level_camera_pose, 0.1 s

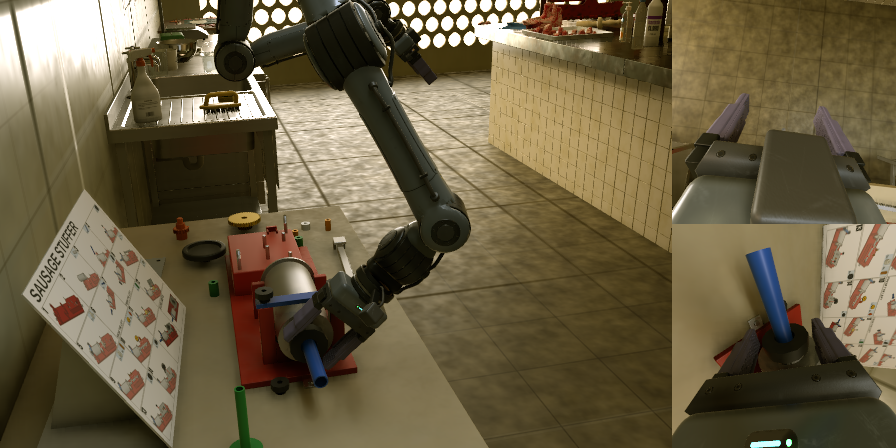R -61 570 930, -71 70 -4, -69 -71 -14, 74. L 218 295 1793, 62 77 18, 17 10 -98, 94. Base. Camera 643, -1 37 93, 100 4 0
R485643482429570496431429486074 L555574698562577518517510402094 B500500500

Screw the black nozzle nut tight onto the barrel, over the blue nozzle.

R485642482441581499420442484074 L554574698
